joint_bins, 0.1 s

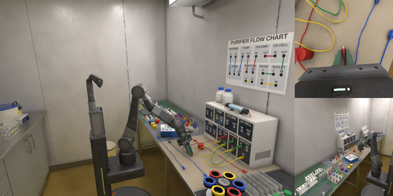R joints 25 24 104 -34 33 62, 456 -321 16, 23 -44 -87, -88 -47 0, 13. Torso joints 306. Base. Camera -112 -1289 683, 26 94 -23, 96 -28 -4

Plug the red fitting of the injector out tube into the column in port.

128 127 127 130 130 126 0 128 128 128 128
